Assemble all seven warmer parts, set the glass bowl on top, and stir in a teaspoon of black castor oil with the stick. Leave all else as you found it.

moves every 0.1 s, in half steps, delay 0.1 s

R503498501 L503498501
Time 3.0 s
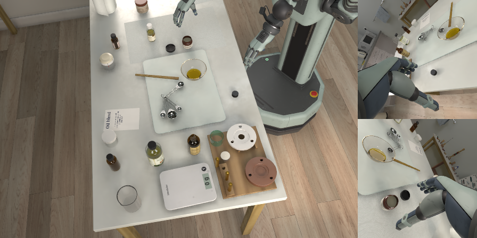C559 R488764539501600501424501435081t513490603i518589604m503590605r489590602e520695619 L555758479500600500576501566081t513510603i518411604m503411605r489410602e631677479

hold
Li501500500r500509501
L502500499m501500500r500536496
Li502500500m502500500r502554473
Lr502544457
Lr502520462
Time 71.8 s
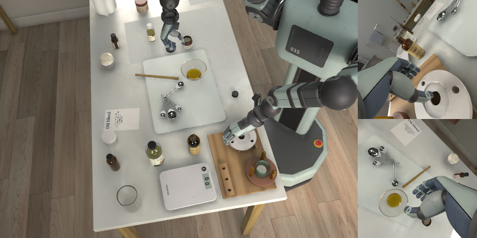C559 R480748487556583492417556502032t513517604i518561606m503561605r490562602e527648480 L531788404487599495593514533053t513492605i517427605m503427605r490427602e591691383

L502526499
L503516501
hold
hold
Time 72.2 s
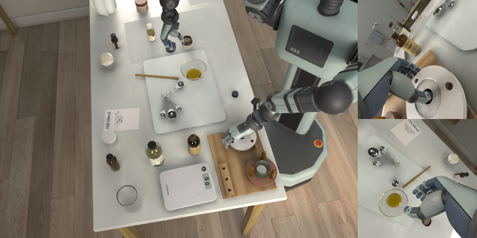C559 R480748487556583492417556502032t513517604i518561606m503561605r490562602e527648480 L530793404487599495593514533054t513493604i517427605m503427605r490427602e590694383

hold
Lt500497500i500503500m500504500r500503500
Lt500493500i500507500m500507500r500507500
Lt500490500i500510500m500510500r500510500
Lt500498500i500501500m500501500r500506500
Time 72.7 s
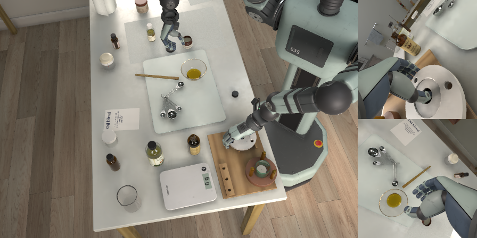C559 R480748487556583492417556502032t513517604i518561606m503561605r490562602e527648480 L530793404487599495593514533045t513489605i517432605m503432605r490431602e590694383

Lt500494499i500502499m500501499r500505500
Lt501491498i500504499m500501499
Lt501489498i500507499m500504499r500503500
Lt500490499i500507500m500504500r500503500
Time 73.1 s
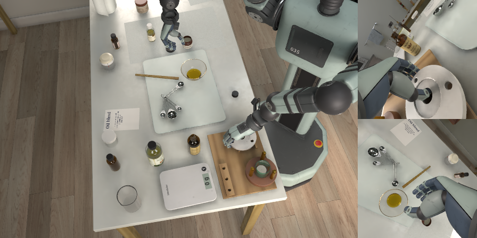C559 R480748487556583492417556502032t513517604i518561606m503561605r490562602e527648480 L531793404487599495593514533038t513484604i517434605m503434605r490437602e590694383

Li500508500m500505500
hold
Li500507499m500503499
Lt500490498
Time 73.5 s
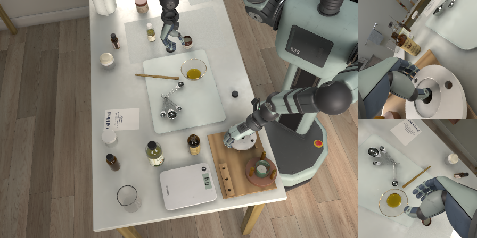C559 R480748487556583492417556502032t513517604i518561606m503561605r490562602e527648480 L530793404487599495593514533037t513485604i518435606m503436605r490439602e590694383

L503496501
L503488501
L503476501
L502458499500504500500e517472493
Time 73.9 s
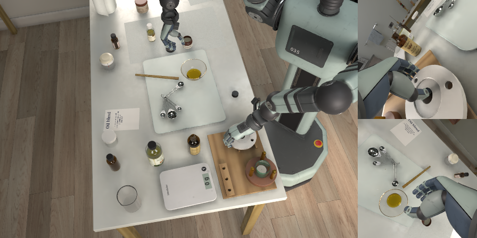C559 R480749487556583492417556502032t513517604i518561606m503561605r490562602e527648480 L530791404487599495593514533037t513485604i518435605m503436605r490439602e590692383

L503438501500506500500e525458492
L501416502500508500500
L504406499500512500500
L516424470500512500500
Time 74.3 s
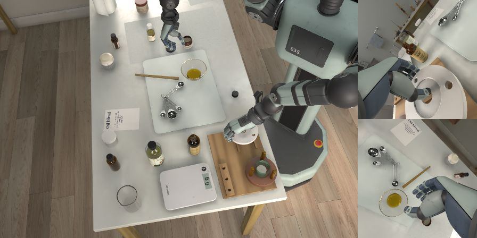C559 R480749487556583492417556502032t513517604i518561606m503561605r490562602e526648480 L530776404487599496595514528037t513485604i518435605m503436605r490439602e597680382

L530452439500510500500
L539478412502510499500
L543492402502510499500
L546498398500508500500
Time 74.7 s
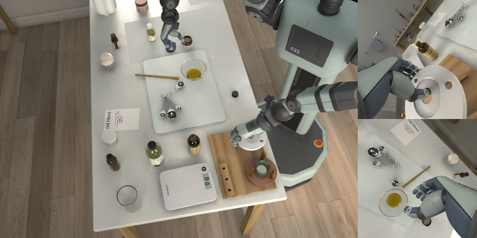C559 R480748487556583492417556502032t513517604i518561606m503561605r490562602e526648480 L537770388487599497597514521037t513485604i518435605m503436605r490439602e615677372

L545498405500508500500e585520458
L535502424500508500500
L528510444
L516516470498502501500
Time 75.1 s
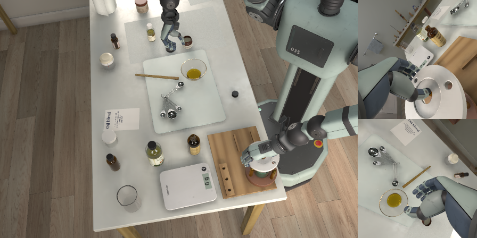C559 R480748487556583492417556502032t513517604i518561606m503561605r490562602e526648480 L545771371486599498598514516037t513485604i518435605m503436605r490439602e629681366

L506516489
L502510499
hold
hold
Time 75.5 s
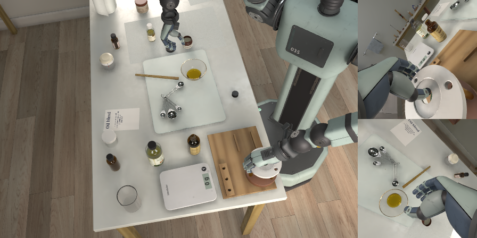C559 R480748487556583492417556502032t513517604i518561606m503561605r490562602e526648480 L545774370486599497598514515037t513485604i518436605m503436605r490439602e629683365

hold
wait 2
L501500502503502501500
L501504502503502503500
L503508501
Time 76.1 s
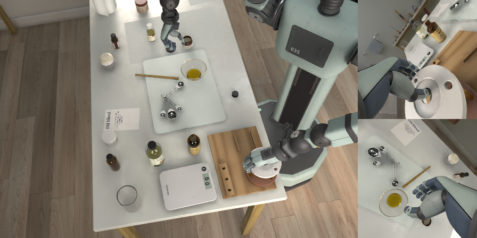C559 R480748487556583492417556502032t513517604i518561606m503561605r490562602e526648480 L545774370485599499598515515037t513485604i518436605m503436605r490439602e629684364

L503510501
L503510501
L503508501
L503508501
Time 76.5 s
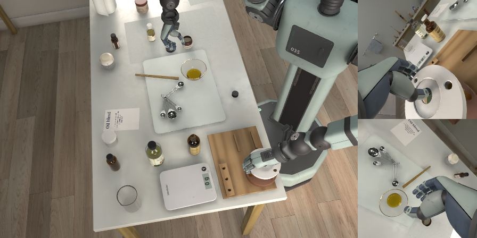C559 R480748487556583492417556502032t513517604i518561606m503561605r490562602e526648480 L545777370485599499598515515037t513485604i518436605m503436605r490439602e629686364

L503508501
hold
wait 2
L503502501t501495500i500503500m500501500
Lt500501500i500501500m500501500r500501500
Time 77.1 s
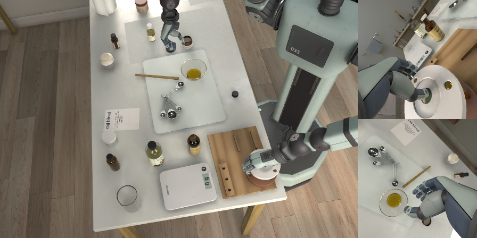C559 R480748487556583492417556502032t513517604i518561606m503561605r490562602e526648480 L545778370485599499598515515036t513484604i518436605m503436605r490439602e628686363

Li500499500m500499500r500499500
hold
Lt500501500i500499500m500498500r500498500
Li500499500r500498500
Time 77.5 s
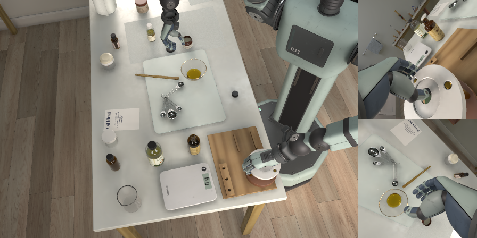C559 R480748487556583492417556502032t513517604i518561606m503561605r490562602e526648480 L545778370485599499598515515039t513486604i518434605m503434605r490438602e628687363

Lt500503500i500497500m500497500r500496500
Lm500498500
Lt500503500r500496500
Lr500496500
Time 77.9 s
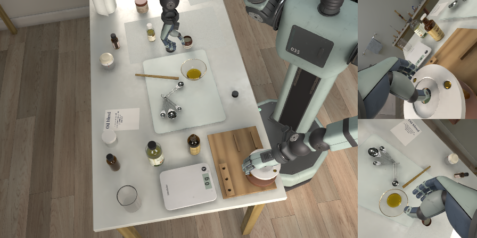C559 R480748487556583492417556502032t513517604i518561606m503561605r490562602e526648480 L545778370485599499598515515044t512488604i518431605m503432605r490434602e628687363

L500496500m500499500
L500490500
L503478501
L503468501
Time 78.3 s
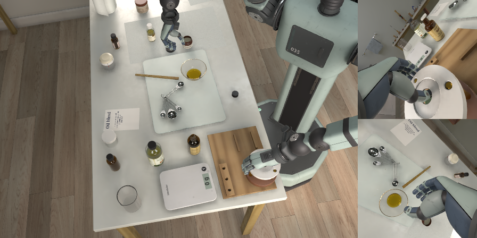C559 R480748487556583492417556502032t513517604i518561606m503561605r490562602e526648480 L545777370485599499598515515046t512490604i518431605m503431605r490431602e629685364

L503466501
L503472501
L503484501
hold
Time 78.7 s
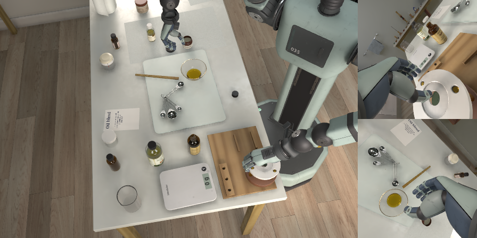C559 R480748487556583492417556502032t513517604i518561606m503561605r490562602e526648480 L545771370485599499598515515046t512490604i518431605m503431605r490431602e630681365

L500496500
hold
hold
R495500504 L503490501t500503501i500497500m500497501r500497500
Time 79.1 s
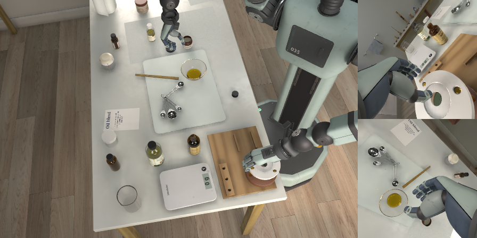C559 R480748487556583492417556502032t513517604i518561606m503561605r490562602e526648480 L545771370485599499598515515046t512490604i518431605m503431605r490431602e630681365

R490506506 L503478501t500507501i500493500m500494501r500493500
R490528506 L502460495503498501500t500510500i500491500m500491500r500490500
R495554504 L502448489507496502500t500511500i500490500m500489500r500489500
R498578501 L504444473515488505500i500492500
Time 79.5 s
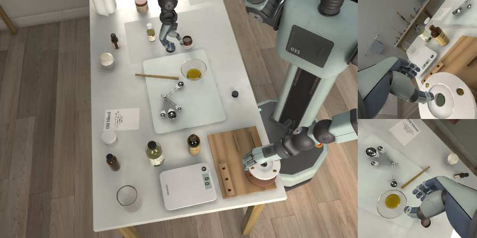C559 R478752488556583492417556502032t513517604i518561606m503561605r490562602e521651480 L545765369484599500598515516062t512498605i518423606m503424606r490423603e633677367

R500592500 L507448457523482508500t500505500e545502495
R502588499 L510460444527480509500e547516488
R502572499 L512474444527480509500
R503550501 L511482446528478511500
